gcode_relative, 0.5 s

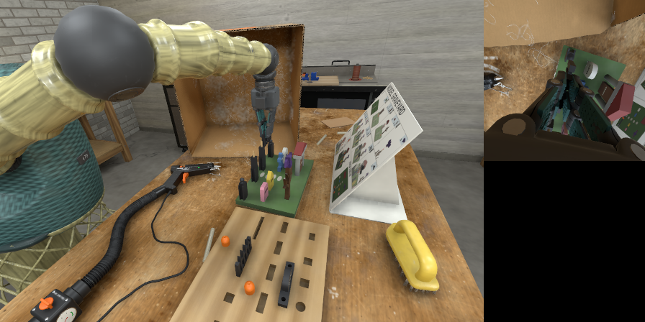R 806 68 151, 0 0 -100, 89 -47 0, 7. Base. Camera 706 -678 479, 0 86 -51, 100 -5 -8

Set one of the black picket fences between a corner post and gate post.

G91 G1 X-2.0 Y-4.2 Z-16.8 A0.3 B0.3 C0.0 S0.4
